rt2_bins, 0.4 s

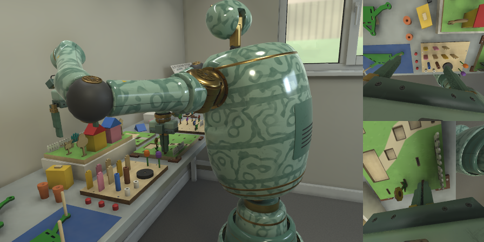R 389 77 26, 0 0 -100, -97 -26 0, 3. L 404 439 207, 0 0 -100, 0 -100 0, 110. Base. Camera -338 862 420, 61 -75 -25, -79 -62 -5

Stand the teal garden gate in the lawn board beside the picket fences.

0 128 128 127 128 128 128 205 128 128 128 128 128 128 0 128 128 128
